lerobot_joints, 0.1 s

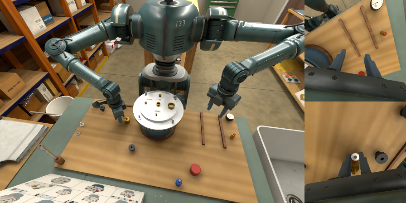R joints 79 52 -109 119 -110 70 128, 359 -202 47, 0 0 -100, -83 -55 0, 20. L joints 113 67 -122 131 -90 76 21, 336 262 174, 0 0 -100, 65 76 0, 49. Torso joints 485. Base. Camera 774 51 676, -67 -12 -74, -16 99 -1
{"right_j1.pos": 79.0, "right_j2.pos": 51.7, "right_j3.pos": -108.6, "right_j4.pos": 118.6, "right_j5.pos": -110.3, "right_j6.pos": 70.0, "right_j7.pos": 128.2, "right_grip.pos": 18, "left_j1.pos": 113.0, "left_j2.pos": 67.4, "left_j3.pos": -122.0, "left_j4.pos": 131.2, "left_j5.pos": -90.4, "left_j6.pos": 76.3, "left_j7.pos": 21.0, "left_grip.pos": 45, "t1.pos": 484.9, "forward.pos": 0.0, "left.pos": 0.0, "turn_left.pos": 0.0}

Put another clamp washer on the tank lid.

{"right_j1.pos": 82.2, "right_j2.pos": 53.0, "right_j3.pos": -107.4, "right_j4.pos": 121.1, "right_j5.pos": -107.2, "right_j6.pos": 72.6, "right_j7.pos": 120.5, "right_grip.pos": 11, "left_j1.pos": 113.0, "left_j2.pos": 67.4, "left_j3.pos": -122.0, "left_j4.pos": 131.2, "left_j5.pos": -90.4, "left_j6.pos": 76.3, "left_j7.pos": 21.0, "left_grip.pos": 45, "t1.pos": 484.9, "forward.pos": 0.0, "left.pos": 0.0, "turn_left.pos": 0.0}
